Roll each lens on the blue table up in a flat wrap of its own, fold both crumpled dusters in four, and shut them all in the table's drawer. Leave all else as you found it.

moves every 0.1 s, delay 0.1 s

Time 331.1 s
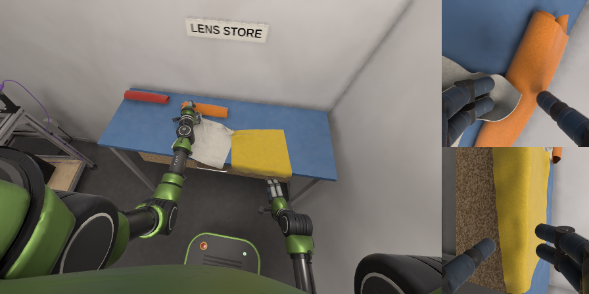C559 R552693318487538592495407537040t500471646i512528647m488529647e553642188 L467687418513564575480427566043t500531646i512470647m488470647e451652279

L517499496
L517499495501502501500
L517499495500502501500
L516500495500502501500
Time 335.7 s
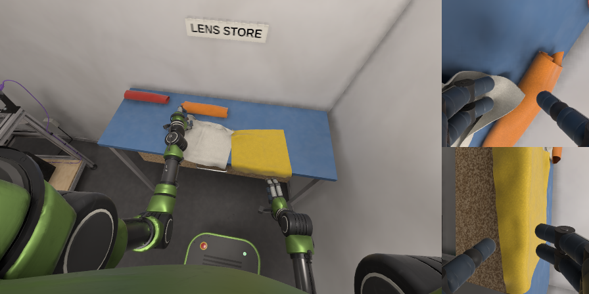C559 R552693318487538592495407537040t500471646i512528647m488529647e553642188 L456687409513564575472430565043t500531646i512470646m488470647e448654270

hold
R497492502499499499500
R493483505497499499500
R486468512494498499500
R479458518491498499500t500499500i500501500m500501500 Li500497501
R471458527488497498500
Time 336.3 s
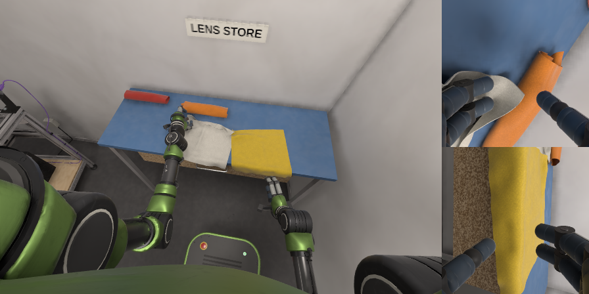C559 R550689319487540591494408540040t500471646i512528647m488528647e555643190 L456687409513564575472430565043t500531646i512470646m488470647e448654270

R463466535487497498500
R458477541488498498500
R454485545489498498500
R453491547490499498500
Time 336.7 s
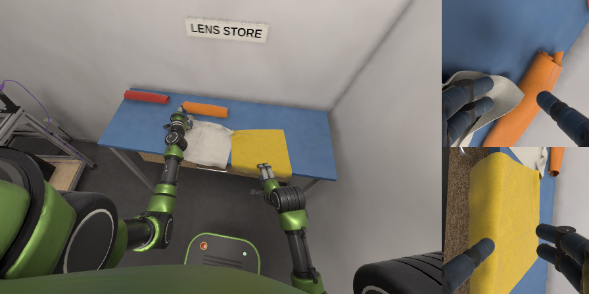C559 R540678329485551585491414551042t500470646i512529647m488529647e561650207 L456687409513564575472430565043t500531646i512470647m488470647e448654270

R452493548491498498500t500499500i500501500m500501500
R453495548491498498500
R453495549491498499500
R454496550492499499500
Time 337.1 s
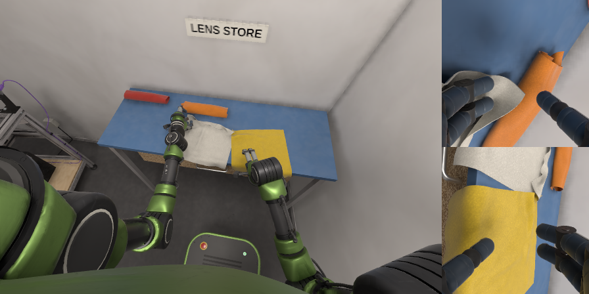C559 R526676343485560579488420559043t500469646i512530647m488530647e558655232 L456687409513565575472430565043t500531646i512470647m488470647e448654270

R455496551492499499500
R457497551492499499500
R458497552492499499500 Li500497501
R460500553493499499500
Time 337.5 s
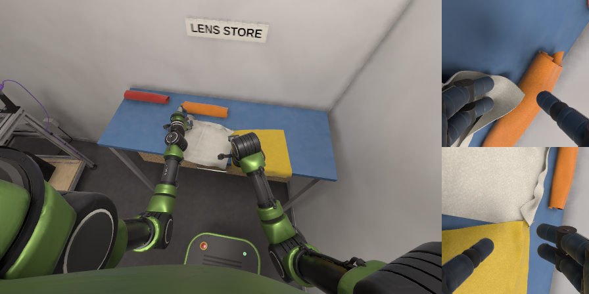C559 R512675359486567573487426566044t500469646i512530647m488530647e549653254 L456687409513565575472430565043t500531646i512470647m488470647e448654269

R461503554495499499500
R463509554496499499500
R465513554
R467518553497500500500
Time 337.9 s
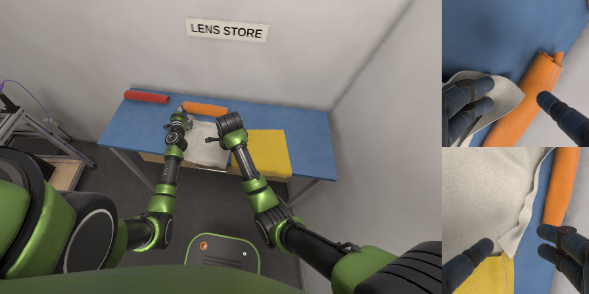C559 R500676376486572568485430570044t500469646i512530647m488530647e539646274 L456687409513565575472430565043t500531646i512470647m488470647e448654269

R470521553498500500500 Li500497500
R475520545498500500500
R482516535
R489510521 L500499499
